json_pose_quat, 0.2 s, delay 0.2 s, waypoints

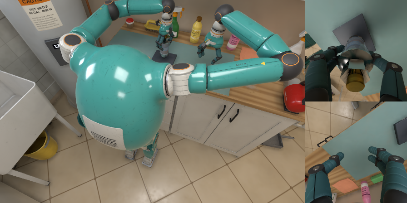R 334 -314 1068, 6 2 -100, 48 88 4, 58, tips 0 -38 145, 12 37 147, -12 37 147. L 438 -49 1004, 0 0 -100, 87 -50 0, 49, tips 0 34 145, 12 -33 146, -12 -32 146. Base. Camera -382 -283 1638, 52 20 -83, 36 -93 -1
{"right": {"position": [0.334, -0.314, 1.068], "rotation": [0.026, 0.247, 0.969, 0.016], "gripper": 0.058, "thumb": [0.000, -0.038, 0.145], "index": [0.012, 0.037, 0.147], "middle": [-0.012, 0.037, 0.147]}, "left": {"position": [0.438, -0.049, 1.004], "rotation": [0.001, -0.865, -0.502, 0.001], "gripper": 0.049, "thumb": [0.000, 0.034, 0.145], "index": [0.012, -0.033, 0.146], "middle": [-0.012, -0.032, 0.146]}, "base": [0.000, 0.000, 0.000]}

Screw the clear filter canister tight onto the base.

{"right": {"position": [0.334, -0.313, 1.068], "rotation": [0.028, 0.247, 0.968, 0.013], "gripper": 0.059, "index": [0.012, 0.038, 0.147]}, "left": {"position": [0.439, -0.048, 1.004], "rotation": [0.003, -0.863, -0.505, 0.001], "gripper": 0.061, "thumb": [0.000, 0.041, 0.145], "index": [0.012, -0.040, 0.147], "middle": [-0.012, -0.039, 0.147]}, "base": [-0.001, 0.000, 0.000]}
